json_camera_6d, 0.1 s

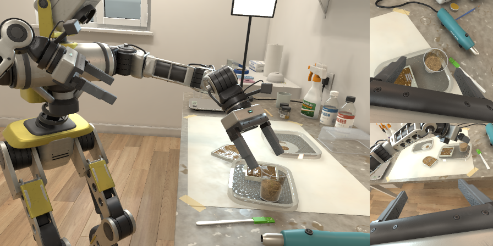R -178 -81 679, 76 44 47, 25 46 -85, 110. L 187 77 668, 45 87 -22, -71 19 -68, 104. Camera 381, 6 -94 -34
{"right": {"position": [-0.178, -0.081, 0.679], "rotation": [0.592, -0.769, -0.242, 0.254, 0.463, -0.849], "gripper": 0.110}, "left": {"position": [0.187, 0.077, 0.668], "rotation": [0.543, -0.463, -0.701, -0.710, 0.192, -0.677], "gripper": 0.104}}

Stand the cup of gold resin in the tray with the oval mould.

{"right": {"position": [-0.178, -0.081, 0.679], "rotation": [0.592, -0.769, -0.243, 0.253, 0.463, -0.849], "gripper": 0.110}, "left": {"position": [0.198, 0.113, 0.665], "rotation": [0.542, -0.464, -0.701, -0.711, 0.192, -0.677], "gripper": 0.103}}
